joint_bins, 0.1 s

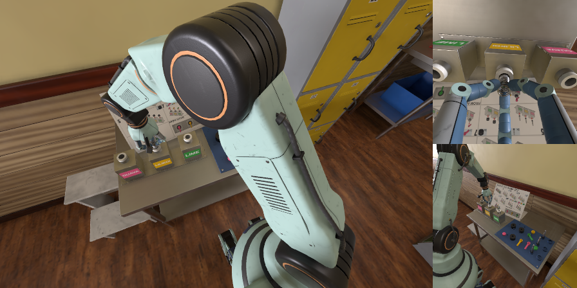R joints -33 28 94 -13 45 -22, 466 287 163, 15 0 -99, 44 89 7, 15, tips 0 -17 144, 12 7 144, -13 7 144. Torso joints 274. Base. Head -21 57. Camera 38 185 703, 51 -20 -84, -36 -93 0

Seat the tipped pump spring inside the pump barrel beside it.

129 128 127 130 129 126 1 128 128 128 128 128 128 128 128 128 128 128 128 128 128 128
